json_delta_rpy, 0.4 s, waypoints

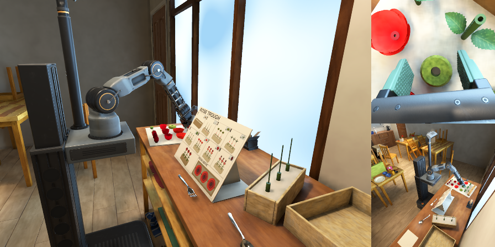R 631 266 50, 50 40 -77, 63 -78 0, 72. Base. Camera 33 -1050 500, 37 88 -28, 92 -39 0

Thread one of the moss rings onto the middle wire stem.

{"arm": {"position": {"x": 0.3, "y": -0.4, "z": -18.0}}}
